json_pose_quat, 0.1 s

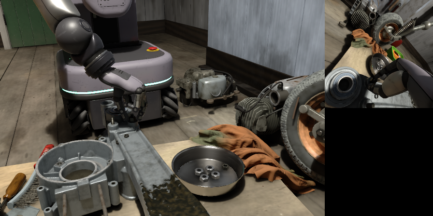R 538 -55 208, 0 1 -100, 44 90 0, 8, tips 13 25 105, 13 53 105, 5 37 55, -8 35 49. Camera 1096 -178 465, -87 30 -39, 34 94 -4
{"arm": {"position": [0.538, -0.055, 0.208], "rotation": [0.003, -0.227, -0.974, -0.003], "gripper": 0.008, "thumb": [0.013, 0.025, 0.105], "index": [0.013, 0.053, 0.105], "middle": [0.005, 0.037, 0.055], "ring": [-0.008, 0.035, 0.049]}}

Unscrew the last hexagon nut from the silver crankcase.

{"arm": {"position": [0.537, -0.056, 0.208], "rotation": [0.000, -0.532, -0.847, 0.000], "gripper": 0.009, "thumb": [0.013, 0.024, 0.105], "index": [0.012, 0.054, 0.106]}}
